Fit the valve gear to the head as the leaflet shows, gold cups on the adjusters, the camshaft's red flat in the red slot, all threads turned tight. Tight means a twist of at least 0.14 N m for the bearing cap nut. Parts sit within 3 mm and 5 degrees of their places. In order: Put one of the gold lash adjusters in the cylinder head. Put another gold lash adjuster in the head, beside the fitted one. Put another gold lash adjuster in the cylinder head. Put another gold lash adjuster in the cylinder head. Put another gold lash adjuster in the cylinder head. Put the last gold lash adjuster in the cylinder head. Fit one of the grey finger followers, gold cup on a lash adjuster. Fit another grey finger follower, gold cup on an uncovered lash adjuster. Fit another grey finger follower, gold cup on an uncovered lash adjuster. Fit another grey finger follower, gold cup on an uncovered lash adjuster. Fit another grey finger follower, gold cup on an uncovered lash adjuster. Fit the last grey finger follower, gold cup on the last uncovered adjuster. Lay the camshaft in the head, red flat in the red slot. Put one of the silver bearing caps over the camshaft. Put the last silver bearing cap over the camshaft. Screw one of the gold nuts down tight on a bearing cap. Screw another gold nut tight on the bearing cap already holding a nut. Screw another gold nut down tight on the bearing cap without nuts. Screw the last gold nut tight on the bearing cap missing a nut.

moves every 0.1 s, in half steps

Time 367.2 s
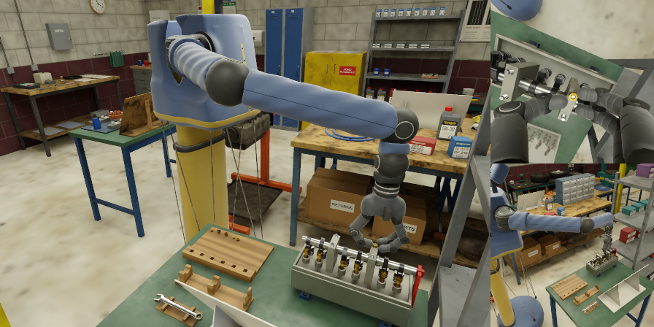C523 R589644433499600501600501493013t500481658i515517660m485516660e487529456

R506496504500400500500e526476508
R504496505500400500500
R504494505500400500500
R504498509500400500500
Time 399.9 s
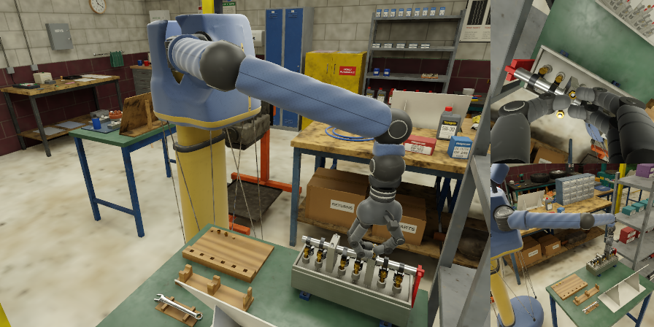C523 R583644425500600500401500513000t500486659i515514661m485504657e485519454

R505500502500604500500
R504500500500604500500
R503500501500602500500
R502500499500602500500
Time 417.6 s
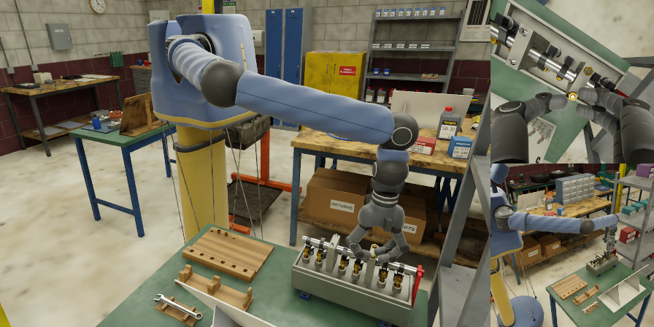C523 R583645422499600501600501508014t500481659i515518661m485517660e484529454

R504496505500400500500e525478506
R505496506500400500500
R505494506498400501500
R504496509500400500500
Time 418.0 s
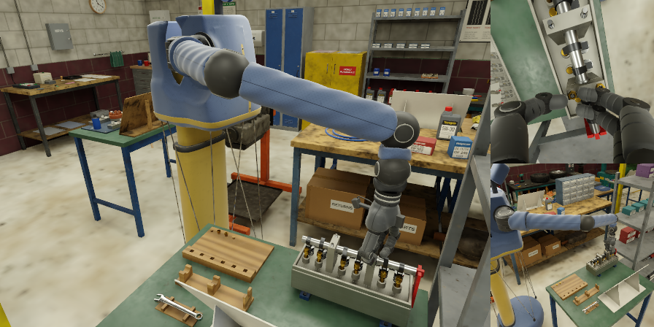C523 R584644422499600500567501575014t500481659i515518661m485517660e487523455

R502496510500398500500e518476505
R502496510500396500500e518470505
R500494509500394500500e519472509
R498496510500394500500e514476507
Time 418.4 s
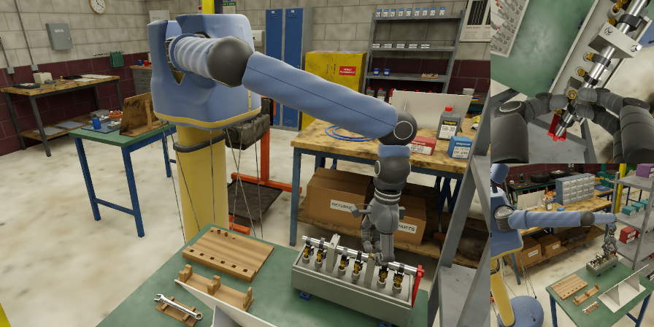C523 R585644424499600500494500600014t500481659i515518661m485517660e489516456

R498496510499394498500e515472509
R496496511500394500500e515472509
R495494509500394500500e515472509
R496494506500394500500
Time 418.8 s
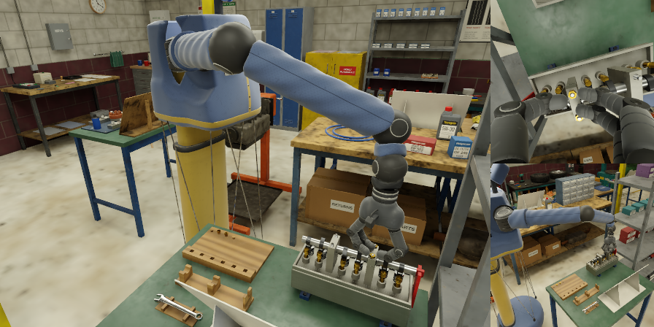C523 R584644425500600500424500565014t500481659i515518661m485517660e491508458

R494498507500394500500
R494496505499396498500
R493496503499394498500
R492496502500392500500e525468517
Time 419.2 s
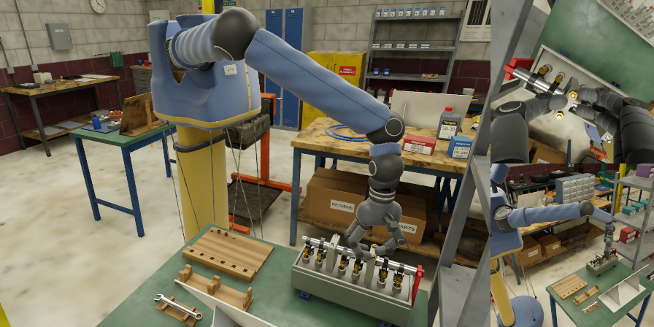C523 R583645425501600500400501491014t500481659i515518661m485517660e493500459

R492496502500392500500t500506500i500494500m500495500e532466521
R494494501500398500500e525476517
R496496500500406500500m500495500e515496509
R497496499500434500500t500504500i500499499m500495500
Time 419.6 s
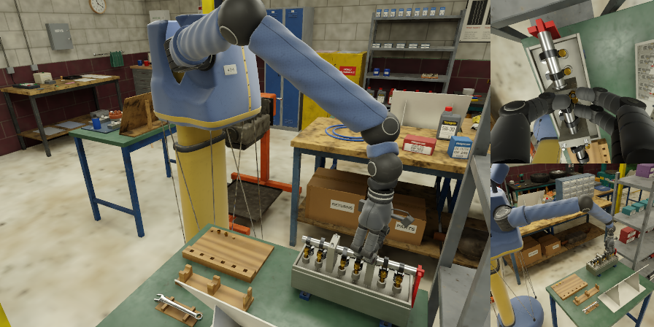C523 R582644425500600501435501424005t500486659i515514661m485512660e496493463

R496498502500472500500t500499499m500495500
Rt500500499i500498499m500499500
Rt500503497i500495498m500499499
Rt500507496i500493497m500497497
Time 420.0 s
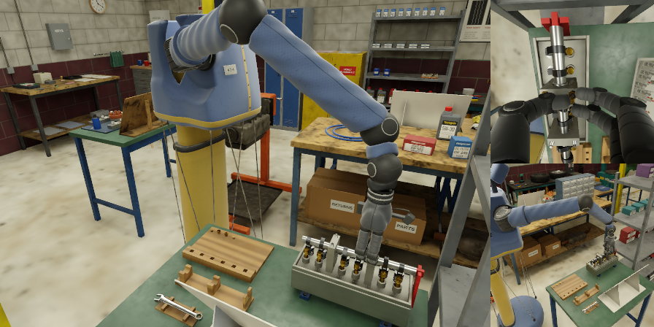C523 R581645425500600501445501417004t500486659i515514661m485509660e497493463

R503496505500534500500t500509495i500492496m500495497
R503496507499580498500
R505498506499604498500t500509495i500490496
R504498505500608500500i500489495m500498499
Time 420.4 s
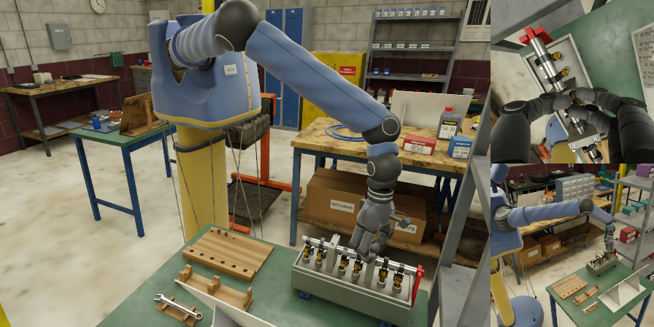C523 R582644425501600500412501452000t500487659i515515661m485505657e493498460

R504498505500606500500
R506498504500606500500
R506498504502606499500
R505498502502606499500
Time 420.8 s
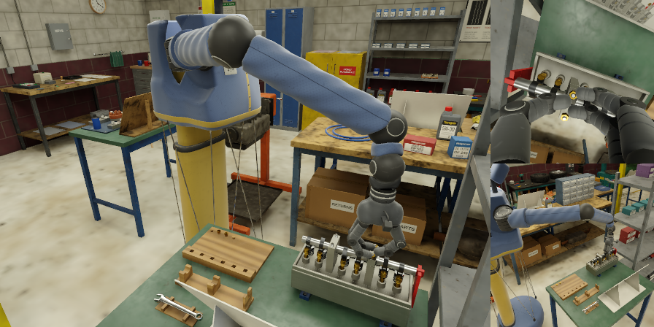C523 R584644425501600500405501530000t500487659i515514661m485504657e490507457

R503498501500606500500e503546497
R503498501500606500500
R503500501500606500500
R502500499500606500500e506540499
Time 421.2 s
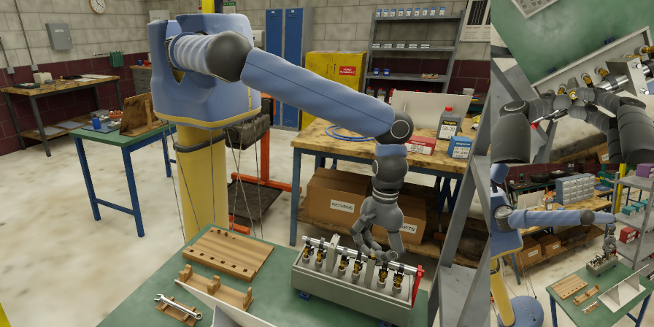C523 R585644424500600499455501590000t500487660i515514661m485504657e488515456

R500500500500606500500
R500498500500606500500
R497500499502604499500
R498500501500602500500
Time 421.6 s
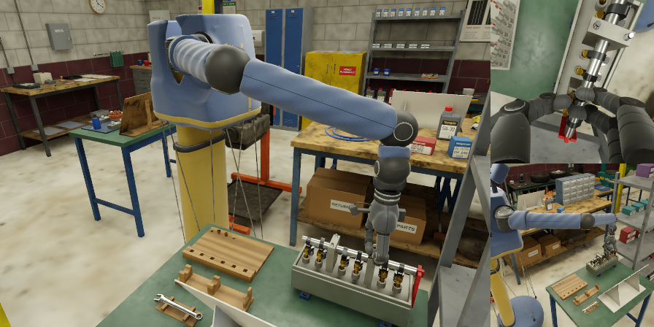C523 R585644423499600500533500595000t500487660i515514662m485504657e487522455

R496500502500602500500e505536502
R496500502499602498500
R495500503500600500500
R495500503500600500500e503528503
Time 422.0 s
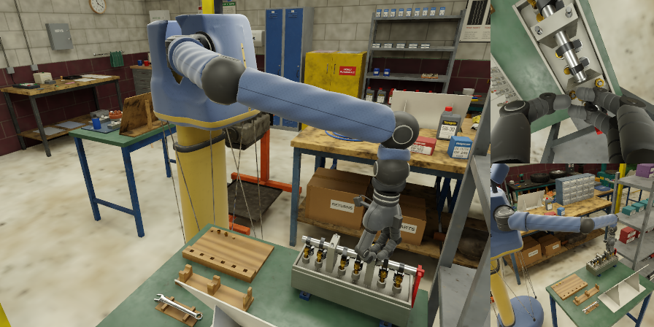C523 R584644422499600500589501545000t500487659i515514661m485504657e485529455

R495500504500600500500
R494500505500600500500
R494500507499598498500
R494500507500598500500
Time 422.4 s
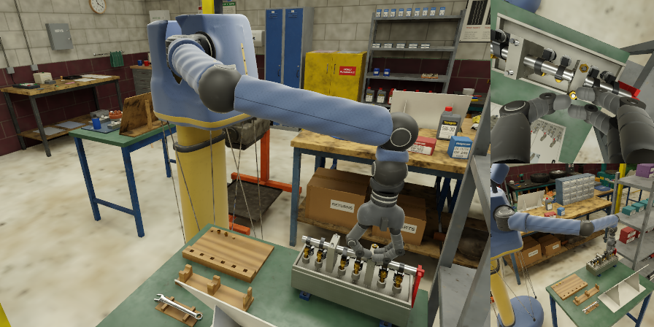C523 R582644422500600501596500472000t500487659i515514661m485504657e482534454

R495500509500596500500e499522503
R495500509500596500500t500507496i500491495
R497500508500596500500t500502498i500496498
R498500510500596500500t500499500i500501500m500501500
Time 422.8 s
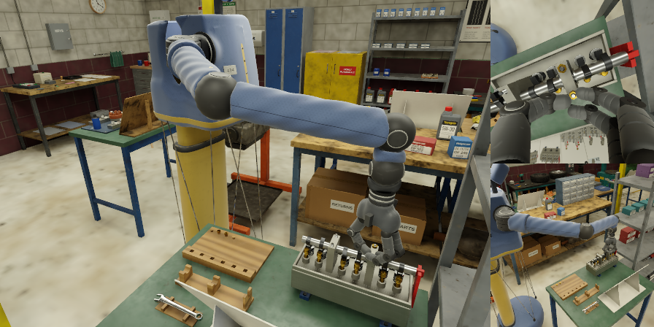C523 R581644423500600501553501415000t500487659i515514661m485504657e480538454

R497500508500572500500t500498500i500502500m500502500
R498500505500532500500t500496500i500504500m500504500
Rt500495500i500505500m500505500
Rt500496500i500502500m500509502
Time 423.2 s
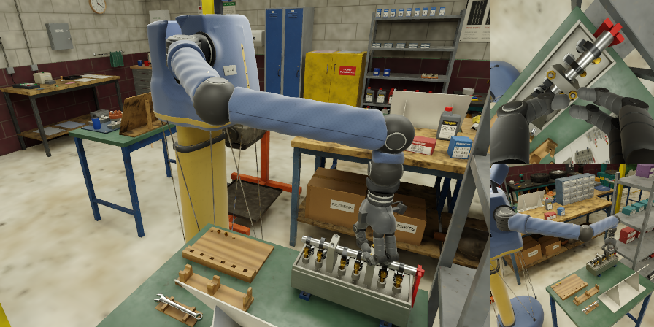C523 R581645423500600501523501403006t500483659i515518661m485507657e479541454

Ri500500499m500509502
R500496504500496500500i500498499m500507503e512494503
R501496502500464500500m500504502e512478503
R504492498499426498500
